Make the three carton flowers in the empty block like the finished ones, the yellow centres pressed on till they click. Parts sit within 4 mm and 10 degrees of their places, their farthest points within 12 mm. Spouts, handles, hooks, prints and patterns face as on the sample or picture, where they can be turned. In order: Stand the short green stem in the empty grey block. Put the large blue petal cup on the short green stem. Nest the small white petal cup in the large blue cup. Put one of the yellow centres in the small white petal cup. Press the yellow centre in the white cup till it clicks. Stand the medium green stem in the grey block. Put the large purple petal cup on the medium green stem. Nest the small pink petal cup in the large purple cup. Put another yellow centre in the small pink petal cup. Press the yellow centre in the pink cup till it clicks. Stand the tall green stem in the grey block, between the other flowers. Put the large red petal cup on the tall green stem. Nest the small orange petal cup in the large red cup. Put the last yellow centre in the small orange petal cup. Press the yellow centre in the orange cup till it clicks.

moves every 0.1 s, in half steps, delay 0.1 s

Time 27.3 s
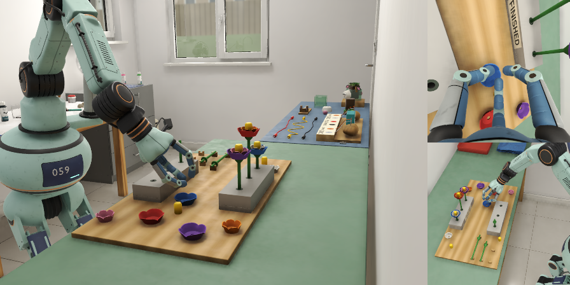C514 R480583488560579510542479412018t500483647i515508646m486508646e405472530

R502500512501548506500
R504498512499548506500
R504498514499546506500
R504500514499546506500
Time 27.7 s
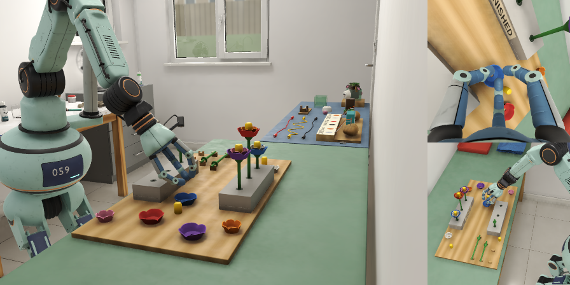C514 R480583490556582489509481402018t500483647i515508646m486508646e405465538

R506500511499546506500
R505500509499546506500
R506500511497548507500
R506500511497548505500
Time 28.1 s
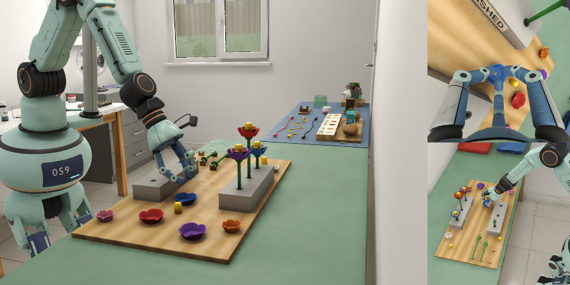C514 R480583492545584470475479405018t500483647i515508646m486508646e408462545

R506500511497548505500
R507500509499546506500
R507500509499546504500
R507500509499548504500
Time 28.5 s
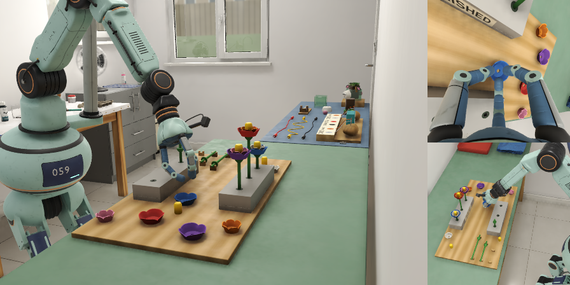C514 R481583494528585455445476420018t500483647i515508646m486508646e413463550

R507500509499548504500
R507500509498550502500
R507500507498550502500
R507500507500548502500
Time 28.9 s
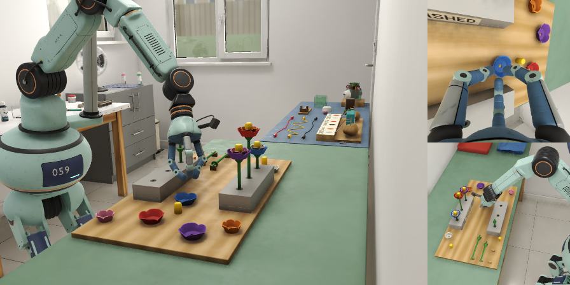C514 R482583496508585447420474446018t500483647i515508646m486508646e420467554

R507500507502548502500
R507500507502544500500
R507500507502538500500
R505500507502528502500
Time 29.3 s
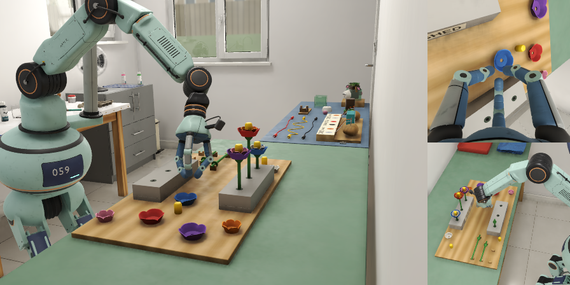C514 R483583497489585449407474476018t500483647i515508646m486508646e426473555

R505500509502520502500
hold
hold
R500500500
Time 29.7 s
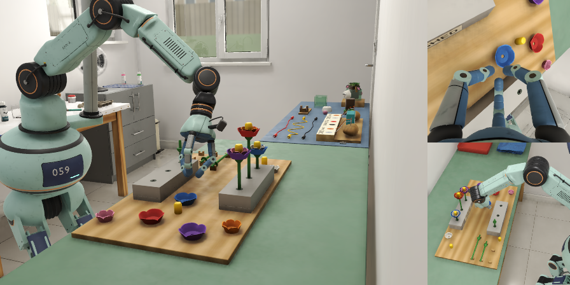C514 R483583499482586452405473487018t500483647i515508646m486508646e429477555

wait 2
R499518492
R496534484
R493540481
R493536481
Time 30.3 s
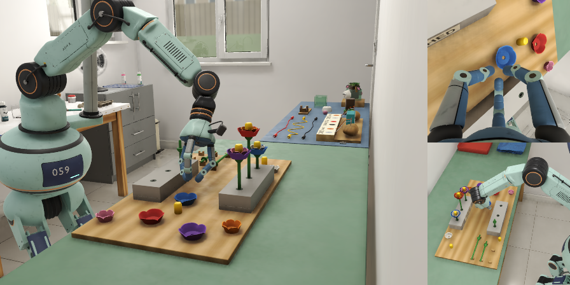C514 R483586497482586452405473487018t500483647i515508646m486508646e430479554

R496528484
R497522490
R497518492
R497516492
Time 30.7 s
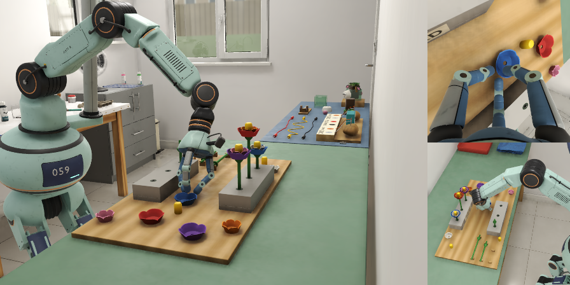C514 R482593494482586452405473487018t500483647i515508646m486508646e431483551

hold
hold
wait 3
R498506498t500504500i496498500m504498500
hold
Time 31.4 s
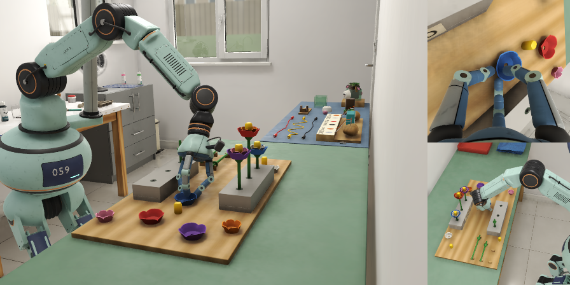C514 R482594493483586452404473487017t500484646i515508646m486508646e431484551

R498506498i496498500m504497500
Rt500503501i496498500m504497500
R498504500t500503501i496498500m504497500
Rt500503501i496497500m504497500
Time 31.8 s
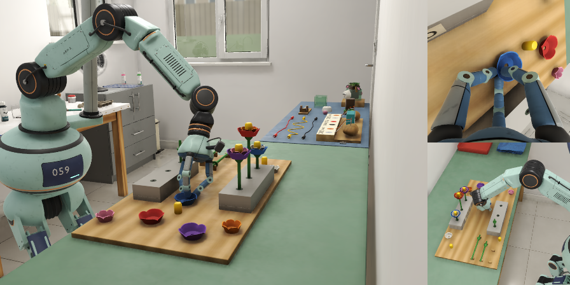C514 R482595493483586452404474487008t500488646i511506647m490506647e431485550

Rt500504500i496497500m505497500
Rt500505500i499500500m501500500
Rt500502498i496498497m504498497
R496494499500500500500t500502498i494497497m505498497
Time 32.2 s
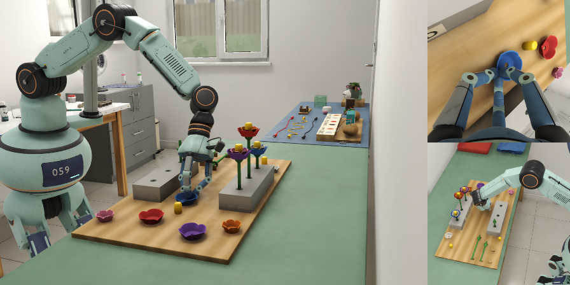C514 R482595493483586452404474487001t500492647i509505648m493504648e431485551

R496484501500500498500i494496496
R498474502498498498500m504498498
R499472504498494498500i496498498
R492470517498480502500
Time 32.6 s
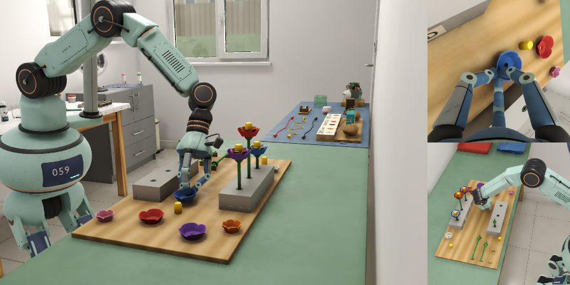C514 R481592493484586451404474486001t500491646i508504647m493504647e430482551

R488466528499466504500
R485468533499456504500
R484474531501452504500
R484478527501452504500
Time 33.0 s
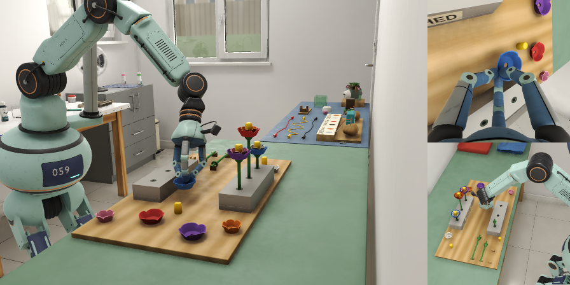C514 R479585498494585447410472465001t500491646i508505647m493503647e424471555

R483478525500450502500
R483478523500450502500
R483478523500452502500
R483478523502454502500
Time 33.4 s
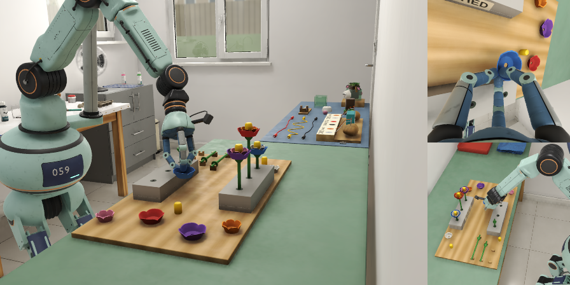C514 R476580504512585449430471435001t500491646i508505647m493503647e416460558

R483480523502454500500
R485480522502452500500
R485480522502452500500
R487480520502454500500
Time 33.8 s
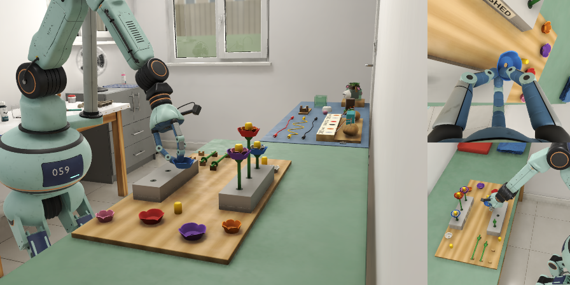C514 R474575509529585457458471414001t500491646i508505647m493503647e406453559

R487482520502454500500
R489482520502452498500
R489482522502452498500
R489484522502452500500
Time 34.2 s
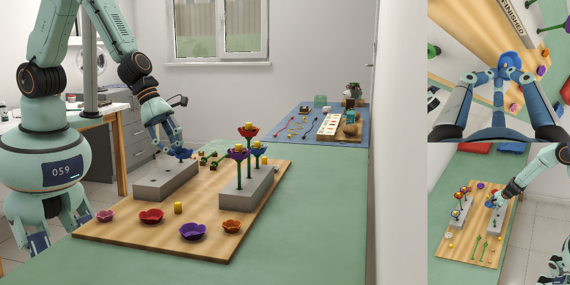C514 R471571514543586471490473404001t500491646i508505647m493503647e398448559

R491486522500452500500
R491488522500452502500
R495488521502452502500
R495488521502452502500
